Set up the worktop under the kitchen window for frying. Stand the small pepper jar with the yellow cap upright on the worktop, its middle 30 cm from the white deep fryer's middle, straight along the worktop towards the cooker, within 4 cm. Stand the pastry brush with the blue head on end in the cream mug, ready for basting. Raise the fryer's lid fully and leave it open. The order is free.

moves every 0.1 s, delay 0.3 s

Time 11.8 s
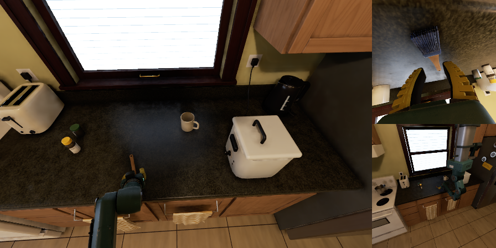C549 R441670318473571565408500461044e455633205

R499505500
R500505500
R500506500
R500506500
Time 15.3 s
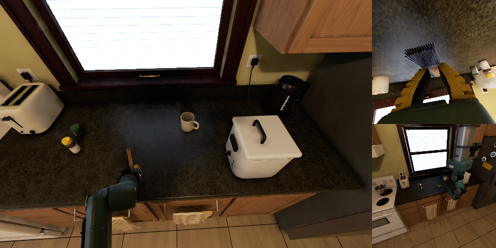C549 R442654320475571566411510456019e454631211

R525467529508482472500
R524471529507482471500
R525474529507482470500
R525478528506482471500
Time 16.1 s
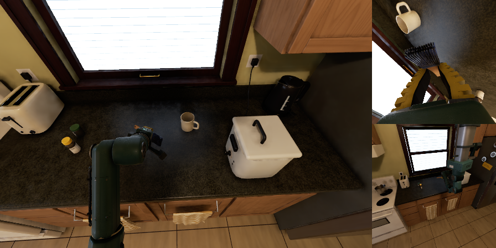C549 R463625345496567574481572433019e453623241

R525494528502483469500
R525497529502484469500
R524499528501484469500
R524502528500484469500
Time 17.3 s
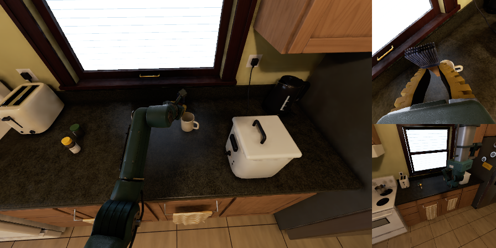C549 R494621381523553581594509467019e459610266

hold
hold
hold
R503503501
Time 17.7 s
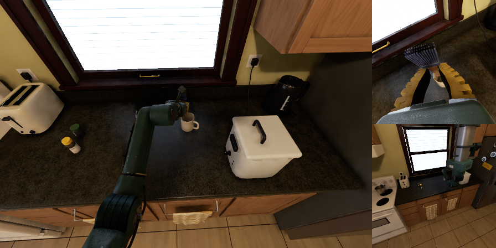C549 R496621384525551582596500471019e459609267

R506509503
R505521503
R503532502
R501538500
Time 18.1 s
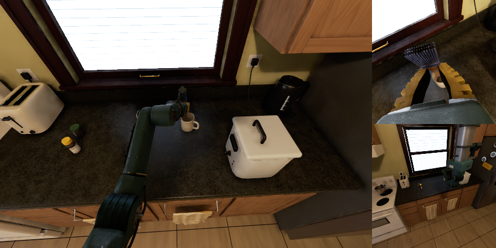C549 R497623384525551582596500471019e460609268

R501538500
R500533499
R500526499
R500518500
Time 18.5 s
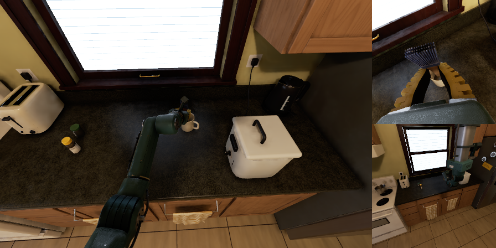C549 R498639385525552582596500471019e460613267

R500510500
R500503500
R500503500500500500540
R500503500499500500540
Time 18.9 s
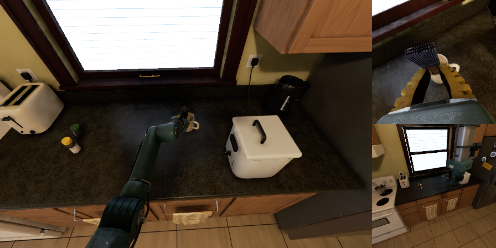C549 R498647385525551582596500471019e460614267

R500501500500500500540
R500498500500500500532
hold
hold
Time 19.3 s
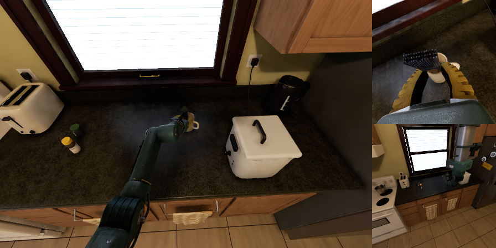C549 R498648385525551582596500471045e460614267

hold
hold
R498496494
R495491486
R490485474
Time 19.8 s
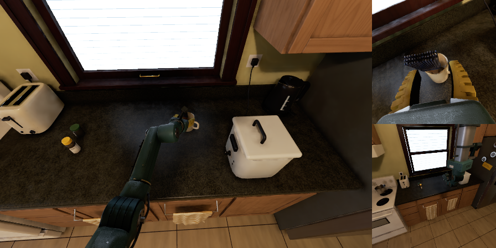C549 R498648385525552582596500471065e460614267

R485478464
R473479460498497500500
R462484461495494499500
R454489465494492499500
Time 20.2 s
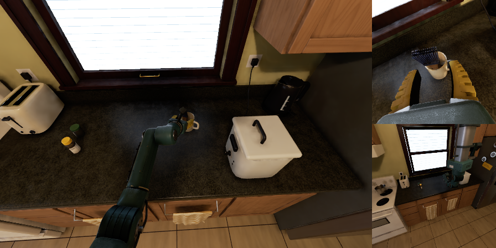C549 R495642376525552582596500471065e458621256

R449493469493490499503
R446496473493489499500
R444498475493488499503
R444501477493487499500
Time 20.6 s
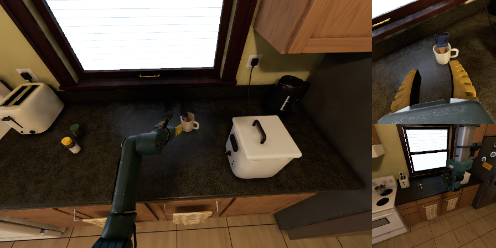C549 R478636359518557580598497481065e453625242

R443502479493487499500
R442503481493487500500
R441503484494486500500
R440505486495485500503
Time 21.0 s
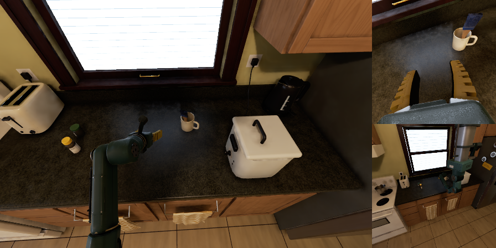C549 R454635348505565576600494499070e448626235

R439506488496485501500
R440508491496486501500
R440508494497486501500
R440509496497485501500
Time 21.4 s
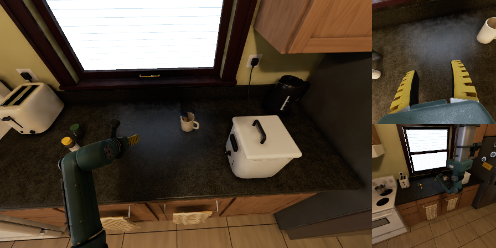C549 R428637341490570570598494520073e444626233

R440510498498485501500
R440511501499485502503
R441511501499485502500
R444511502500486502500
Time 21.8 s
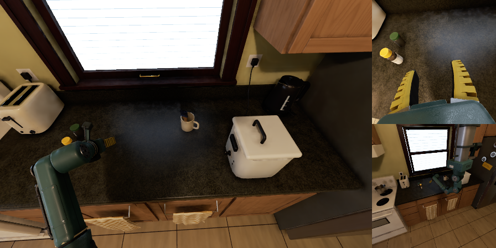C549 R401640339475573563591496540073e438624237

R448510502500487503500
R456508502500489503500
R466506502501492502500
R477505501501494502500
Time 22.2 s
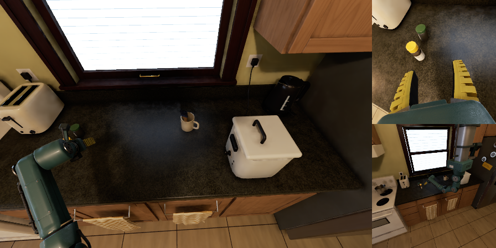C549 R376645339461573556581498559077e429621242

R487503500
R495501500
R498500500500499500500
hold
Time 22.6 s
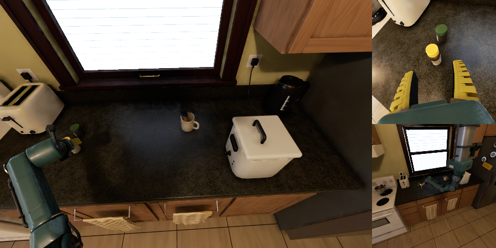C549 R363648340453572551574500568077e425619245

hold
R499504504
R497509508
R492515515
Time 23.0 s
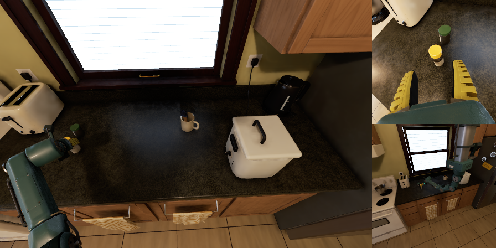C549 R362648340452572551573500568077e425619245

R489521520
R486524523
R485525521
R486521517
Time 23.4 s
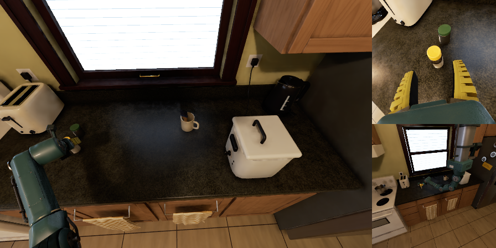C549 R359653344452572551573500568077e421616250

R489517513
R493512508
R496506505
R498503502
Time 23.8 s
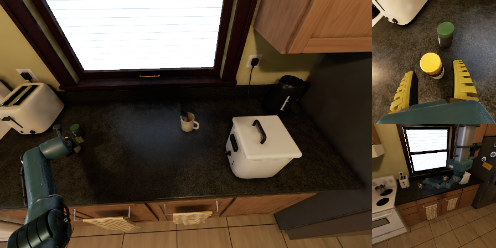C549 R353663353452572551573500568077e414608259

hold
hold
R500500500500500500460
R500500500500500500460
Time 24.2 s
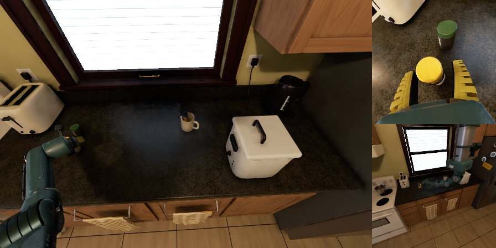C549 R351666355452572551573500568077e413606261

R500500500500500500460
R500500500500500500460
R500500500500500500460
R500500500500500500460
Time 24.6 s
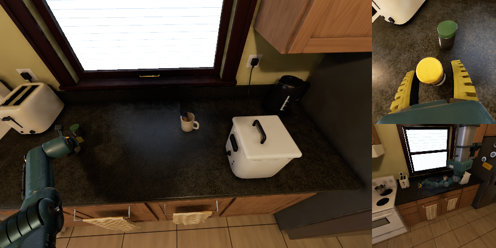C549 R351666355452572551573500568060e413606261

hold
hold
R500495500
R502489499500501500500
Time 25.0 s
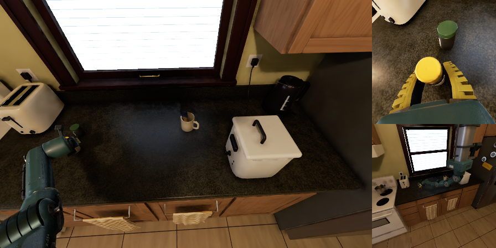C549 R351666355452572551573500568040e413606261

R512484496499505500500
R524483491498509499500
R536488486498513498500
R543492484499517499500
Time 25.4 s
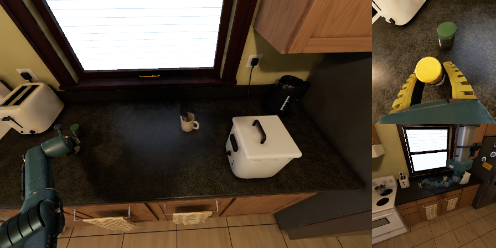C549 R352663354453572551574500567040e415609258

R546496482499518499500
R546498483499518499500
R546498484500519499500
R546499483501519499500
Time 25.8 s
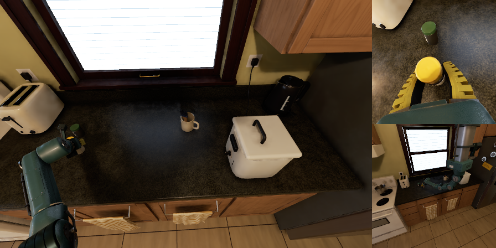C549 R369658348466574558587501550040e425619247

R543500484502517500500
R538500486502515500500
R531499489502513500500
R524499491502510500500
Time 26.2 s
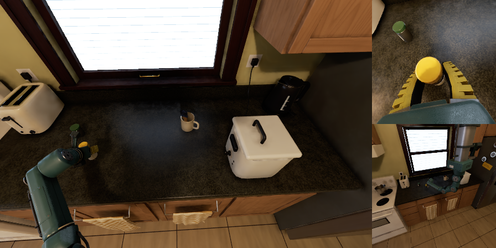C549 R389658340484574565597500525040e434626236

R516499494502506500500
R510500497501504500500
R504500499
hold
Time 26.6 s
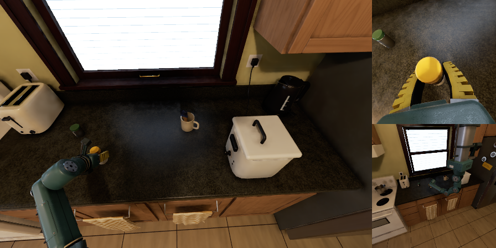C549 R402657335495572569600500508040e439629230

hold
hold
B505498500
B513496500
B523493500
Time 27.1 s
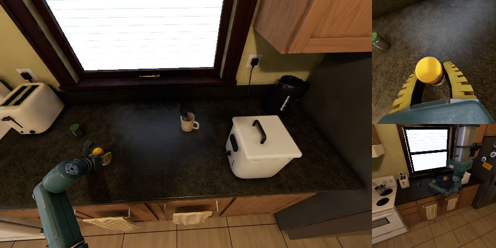C549 R403657335496571570600500505040e439629230

B531490499
B539488499
B547485499
B553483499
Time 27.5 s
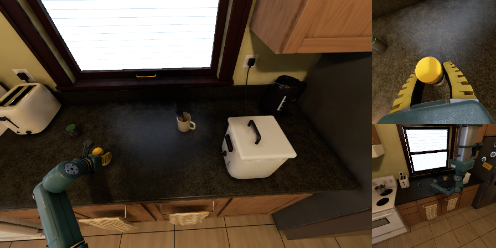C549 R403657335496572570600500505040e439629230

B558482499
B561481499
B563481499
B563480499
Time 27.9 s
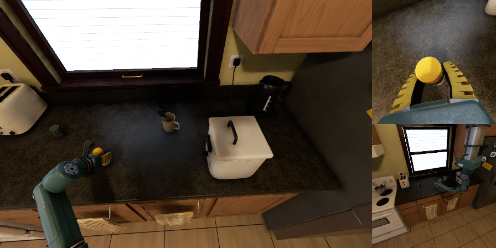C549 R403657335496571570600500505040e439629230

B563480499
B562482499
B558482499
B554483499
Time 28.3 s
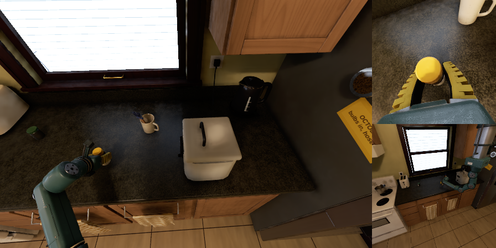C549 R403658334496572570600500505040e439629230

B548486499
B541487499
B534489499
B526493500
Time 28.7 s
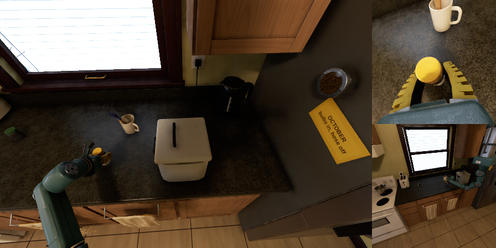C548 R403657335496571570600500505040e439630229

B516495500
B507497500
hold
hold
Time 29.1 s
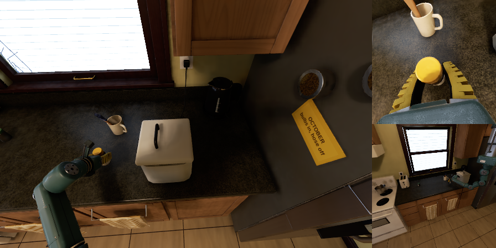C548 R403657335496571570600500505040e439629230

hold
hold
R499504499
R498509499500499500500
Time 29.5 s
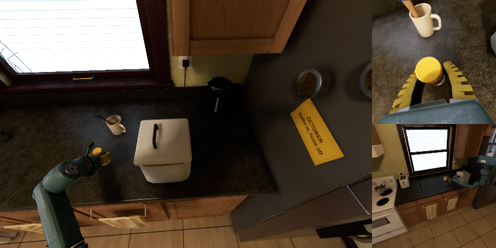C549 R403657335496572570600500505040e439629230

R498514499
R498516499499499500500
R499514499
R500508500
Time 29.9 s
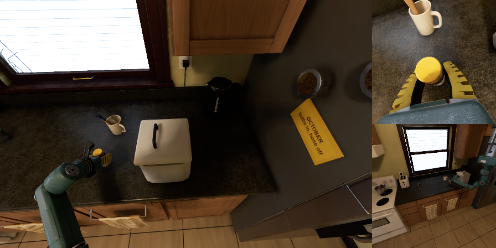C549 R403661334496572570600500506040e440630229

R500504500
R500501500500500500536
hold
hold
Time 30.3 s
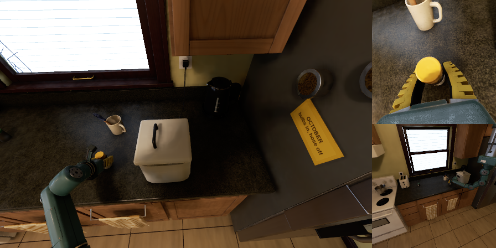C549 R402665334495572569600500507040e440631229

hold
hold
hold
hold
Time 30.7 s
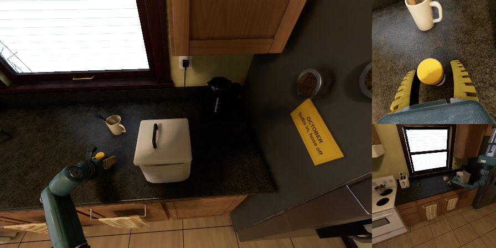C549 R402665334495572569600500507075e440631229

hold
hold
hold
hold
